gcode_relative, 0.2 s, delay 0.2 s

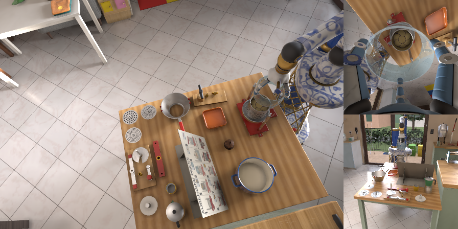R 415 -215 369, -2 0 -100, -21 -98 0, 138, tips 0 -80 146, 65 35 148, -67 36 147. Base. Camera 1073 -229 1264, -30 -32 -90, -56 82 -11

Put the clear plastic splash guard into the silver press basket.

G91 G1 X-2.0 Y-1.9 Z-48.4 A0.1 B0.1 C-0.4 S122.8
